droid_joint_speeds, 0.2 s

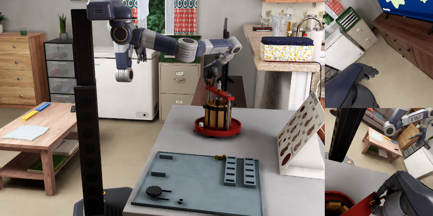R joints 21 77 -80 45 110 -99 -107, 531 -125 234, 0 0 -100, -66 75 0, 8, tips 14 30 125, 15 63 127, 6 43 74, -10 40 66, -22 39 59. L joints 45 9 17 134 1 -111 -1, 238 450 255, 0 -9 -100, -48 -87 8, 96, tips 15 12 123, 21 -106 124, 4 -106 125, -13 -107 122, -28 -104 102. Torso joints 699. Base. Camera -34 -1899 715, 16 93 -32, 98 -17 -1

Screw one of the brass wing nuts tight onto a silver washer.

[0.52, -0.19, 0.13, 0.71, -0.11, 0.65, 1.19, 1.00, 0.014, 0.108, -0.043, 0.017, -0.081, -0.041, 0.000, 0.000, -0.016, 0.000, 0.000, -0.015, -0.002, -0.002, -0.011, 0.00, 0.00, 0.00, 0.00, 0.00, 0.00, 0.00, 0.00, 0.000, 0.000, 0.000, 0.000, 0.000, 0.000, 0.000, 0.000, 0.000, 0.000, 0.000, 0.000, 0.000, 0.000, 0.000, 0.000, 0.000, 0.000, 0.00]
